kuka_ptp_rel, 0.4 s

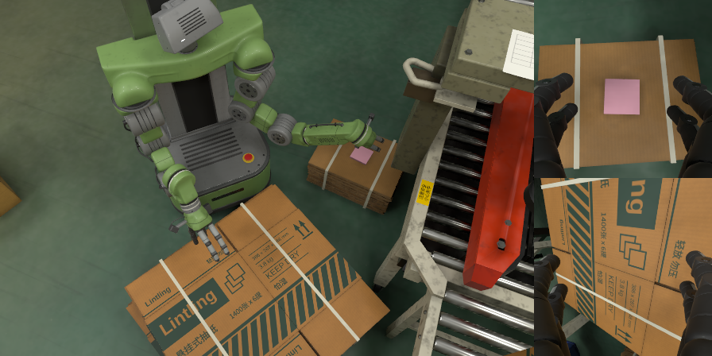R joints -8 -9 60 103 106 164 -85, 516 -136 418, 57 8 -82, -77 -30 -56, 126, tips 18 -74 146, 18 74 147, -18 74 147, -18 -74 147. L joints 44 -18 72 67 86 143 -82, 277 584 308, -33 48 -81, 82 58 0, 104, tips 18 60 147, 18 -60 147, -18 -60 146, -18 60 146. Torso joints 28. Camera 1046 -132 1671, -48 18 -86, 38 93 -2

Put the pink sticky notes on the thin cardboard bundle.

END
